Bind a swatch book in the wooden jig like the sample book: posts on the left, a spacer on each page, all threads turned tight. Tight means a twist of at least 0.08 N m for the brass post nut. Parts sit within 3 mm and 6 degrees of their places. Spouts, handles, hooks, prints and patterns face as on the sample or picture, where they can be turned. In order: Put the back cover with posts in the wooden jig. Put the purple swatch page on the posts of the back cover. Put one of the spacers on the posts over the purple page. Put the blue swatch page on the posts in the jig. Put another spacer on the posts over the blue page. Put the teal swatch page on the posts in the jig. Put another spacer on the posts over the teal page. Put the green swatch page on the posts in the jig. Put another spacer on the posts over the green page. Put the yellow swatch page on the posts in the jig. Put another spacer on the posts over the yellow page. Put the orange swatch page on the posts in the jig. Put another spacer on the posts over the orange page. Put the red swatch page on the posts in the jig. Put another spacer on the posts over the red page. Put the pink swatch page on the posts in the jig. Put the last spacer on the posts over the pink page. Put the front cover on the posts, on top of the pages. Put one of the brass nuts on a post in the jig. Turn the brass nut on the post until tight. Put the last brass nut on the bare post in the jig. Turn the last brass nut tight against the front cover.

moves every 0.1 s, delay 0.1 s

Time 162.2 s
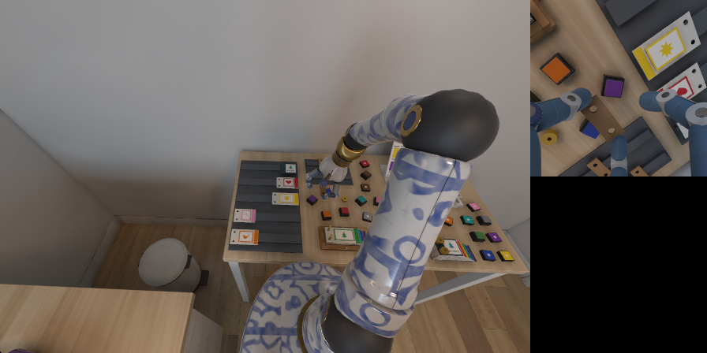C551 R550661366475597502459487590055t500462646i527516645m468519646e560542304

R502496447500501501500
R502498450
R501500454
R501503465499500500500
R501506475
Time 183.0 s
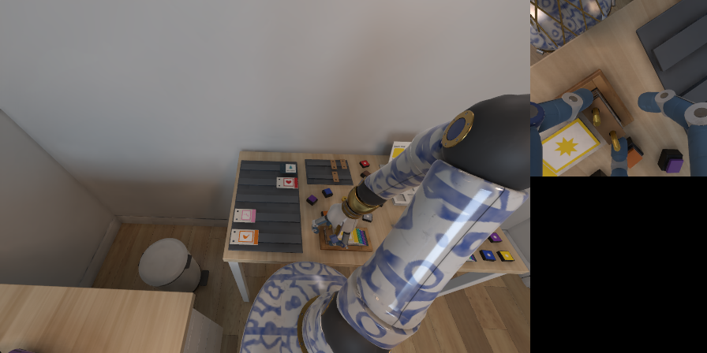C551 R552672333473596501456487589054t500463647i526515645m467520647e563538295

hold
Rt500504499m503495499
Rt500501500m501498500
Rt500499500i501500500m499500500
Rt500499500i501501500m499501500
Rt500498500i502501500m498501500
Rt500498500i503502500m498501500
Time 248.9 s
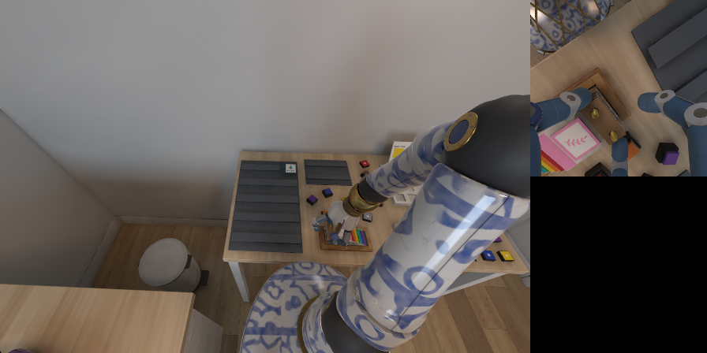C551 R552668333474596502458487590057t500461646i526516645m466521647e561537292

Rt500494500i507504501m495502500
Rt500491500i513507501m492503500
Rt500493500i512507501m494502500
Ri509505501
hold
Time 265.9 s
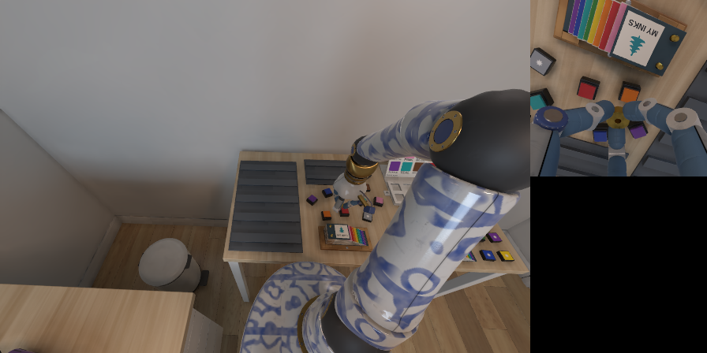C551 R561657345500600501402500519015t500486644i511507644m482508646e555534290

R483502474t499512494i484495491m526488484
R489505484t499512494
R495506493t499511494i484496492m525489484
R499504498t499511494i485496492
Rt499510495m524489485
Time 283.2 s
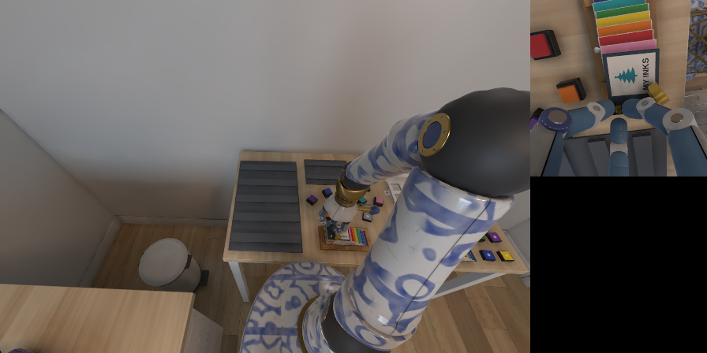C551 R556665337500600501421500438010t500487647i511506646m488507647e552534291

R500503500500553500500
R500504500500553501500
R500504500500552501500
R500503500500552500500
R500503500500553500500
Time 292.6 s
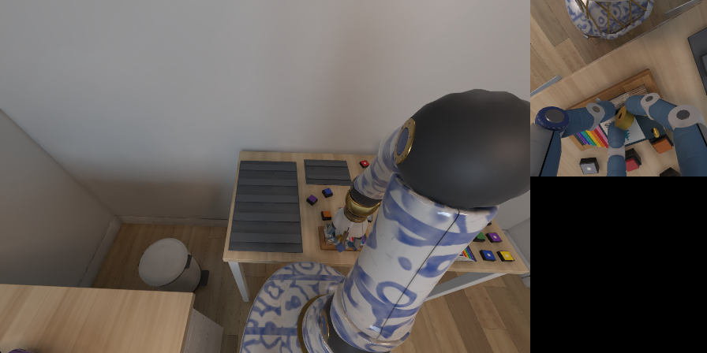C551 R561663324502600496451504587016t500487644i517507646m484507646e544532285

R500487500
R500489500
hold
hold
hold
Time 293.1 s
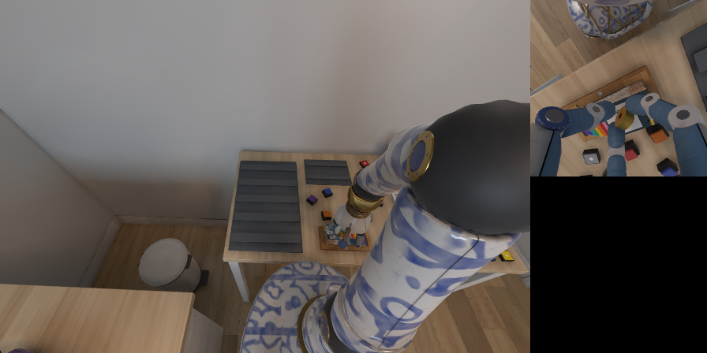C551 R561659324502600496451504587016t500487644i517507646m484507646e544531280

hold
R497500506498495496500
R495500511496490492500
R493500514494488490500
R492499515494488490500
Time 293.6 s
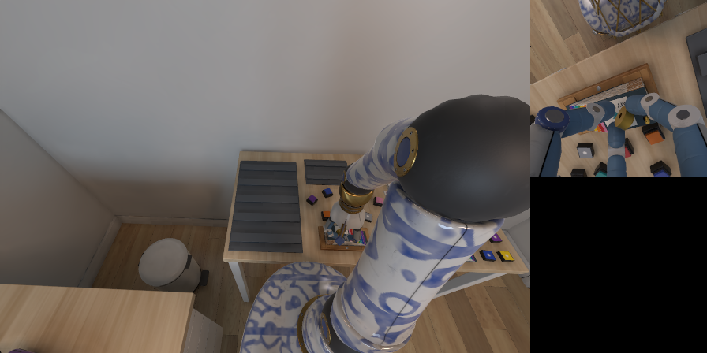C551 R559659328512599491442514580016t500487644i517507646m484507646e541532285

R492499515494488489500
R493500514494488489500
R493501514493487490500
R493501514493487490500
R493500514494487489500
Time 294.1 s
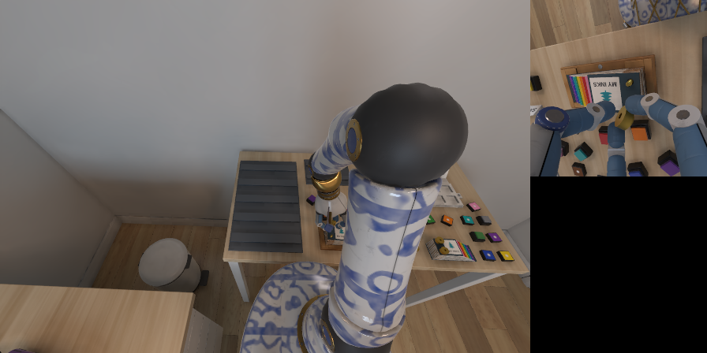C551 R555659336535593485429536561016t500487644i517507646m484507646e533536296

R492500514494487489500
R492500514494488490500
R493500514494488490500
R493501513494487489500e478513514
R492501514494487489500e477514513
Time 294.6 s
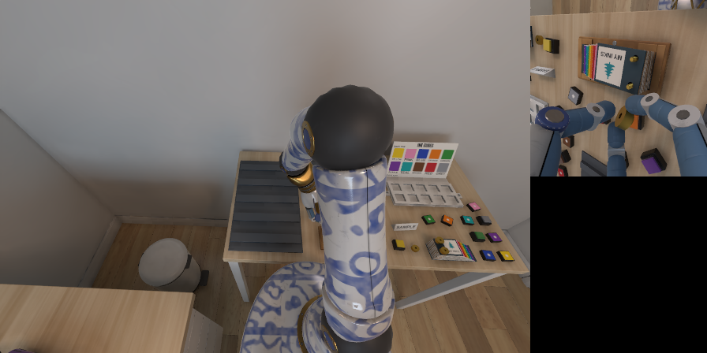C551 R552659343554583486427555540016t500487644i517507646m484507646e525541303

R492500514494487490500e479514512
R493500513494488490500
R493502513494487489500
R493504513494487489500
R494507512494488490500
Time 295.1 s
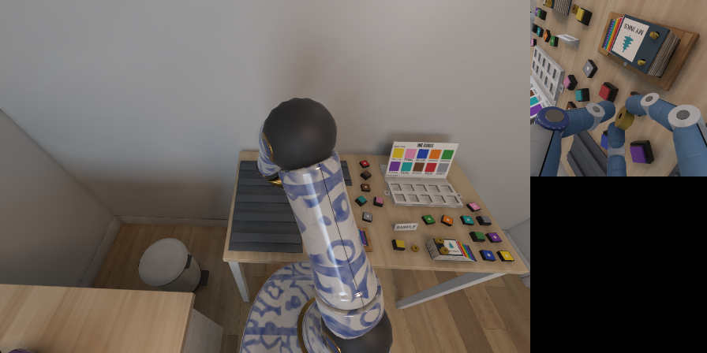C551 R548660351574567493434574512016t500487644i517507646m484507646e512550311

R495510511494490491500
R496517508497494495500
R497523506
R499525504500499500500
R500524502
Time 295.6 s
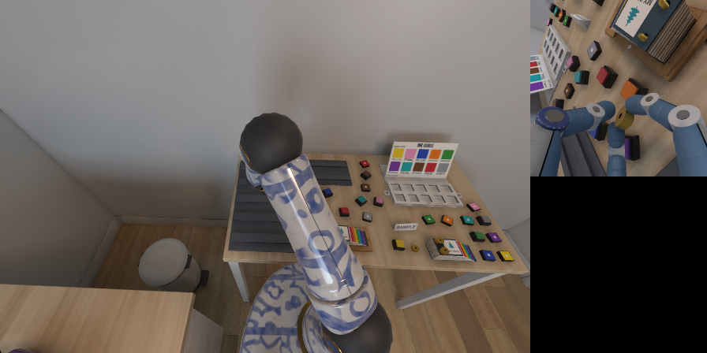C551 R546670356580560497440580502016t500488644i517507646m484507646e504561318

R500520500
R500516500
R500513500
R500510499
R500505499
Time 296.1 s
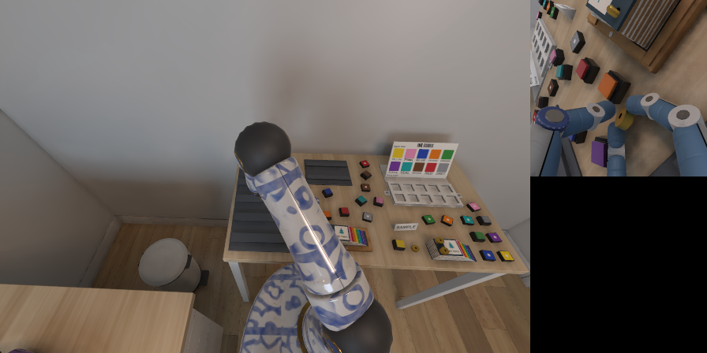C551 R546679356580560497440580502016t500487644i517507646m484507646e501568322

hold
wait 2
R500501500
R500502500
R500502500
R500502500
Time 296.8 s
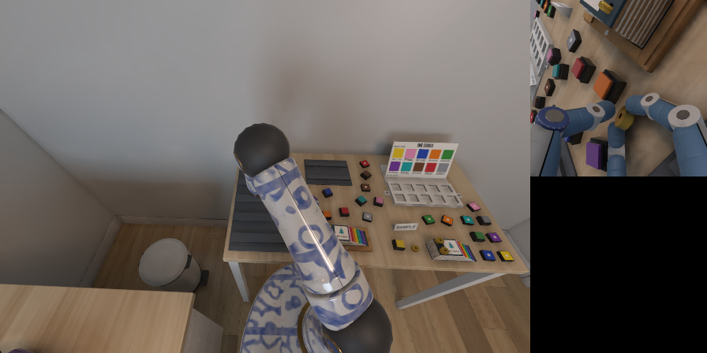C551 R546680355580560497440580502016t500487644i517507646m484507646e501568322

hold
R500502500
R500502500
R500502500
R500502500
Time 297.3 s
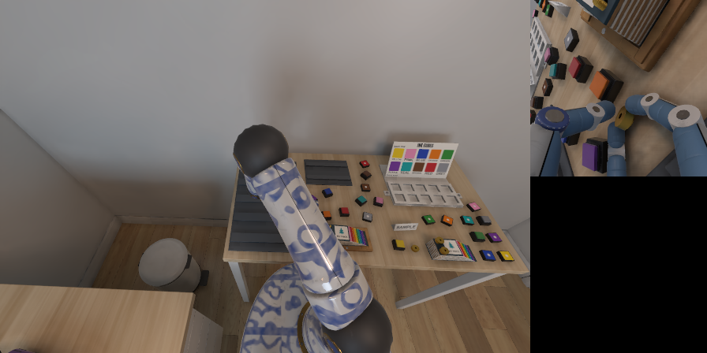C551 R546681355580560497440580502016t500487644i517506646m484506646e501569323

R500502500
R500499500
hold
R501500500
hold
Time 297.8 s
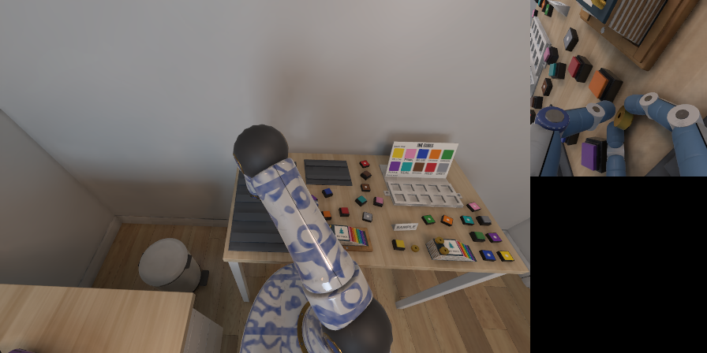C551 R546681355580560497440580502015t500488644i517506646m484506645e501569323

hold
hold
Rm507500498
Rt500496501i497502499m503502499
Rt500490502i502505500m498505500
Rt500488502i505507501m494507501
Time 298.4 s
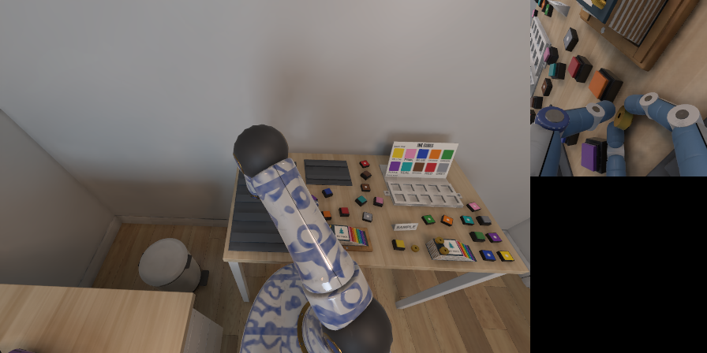C551 R546681356580560497440580502018t500485645i517506646m483506646e501569323

Rt500491501i506507501m494507501
Ri506507502m494507502
Ri506508501m494508502
Ri506508501m494508502
Ri506509502m494509502
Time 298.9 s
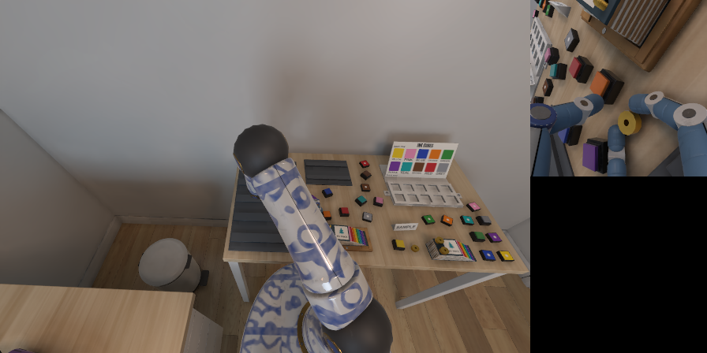C551 R546681356580560497440580502030t500474646i520509645m480509645e501569323

Ri506509503m494509503
Ri506509503m494510503
Ri506510503
Ri506510503m493511503
Ri506511503
Rm493512503
Ri507512503m492512503
Ri507512504
R499502500t500496500i511514503m488515503
R499498500t500490500i517518502m482519502
R499493500t500485501i524522501m476522501
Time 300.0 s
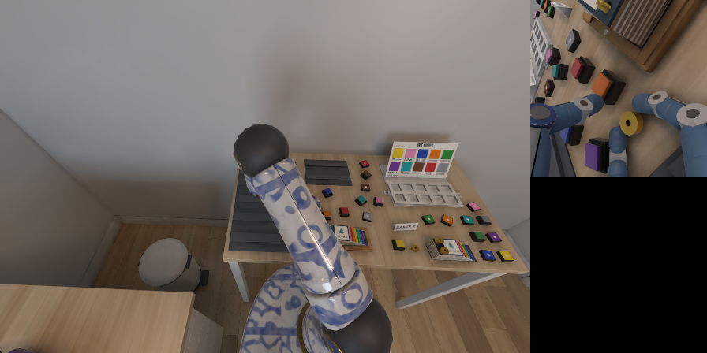C551 R546680356580560497440580502038t500472646i523513646m476513646e501568323

R500487500t500483500i528523498m472523498
R500482499t500483500i530522495m471522495
R502479498500501500500t500484500i526517494m474517494
R504479497501502501500t500490500i504498500m496498500
R504484497504507503500i492489503m508489503
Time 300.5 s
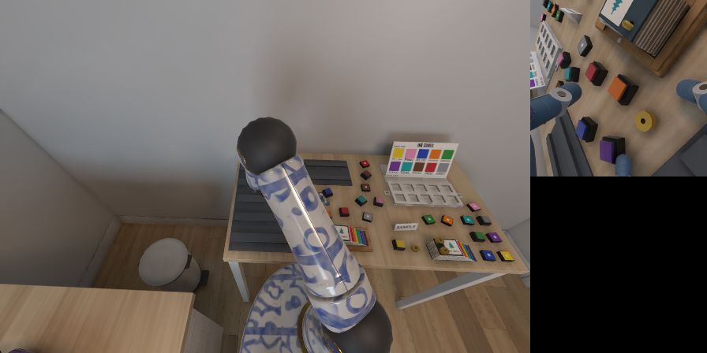C551 R546671355580561497439580503118t500447647i561541643m439542643e505560318

R504489497507513505500i488488503m512488503
R505491496507515507500i492493502m508493502
R506491495507514507500
R506491495507514507500i498498500m502498500
R505492495508515507500m501499500
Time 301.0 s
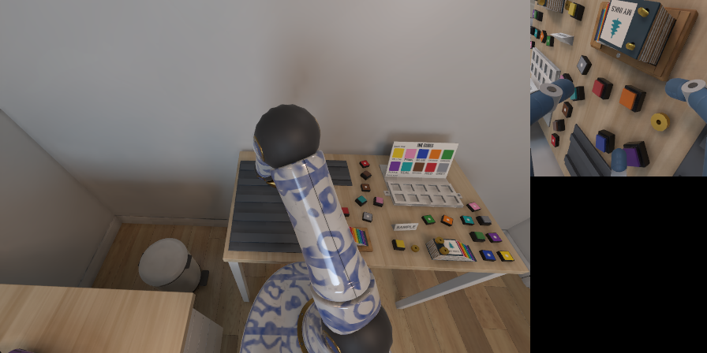C551 R549665352570570488435571527097t500444647i549529647m451529647e513553315

R506493495507515507500
R507493494507514507500
R507493494507514507500
R506494494507515507500
R507495493508515507500
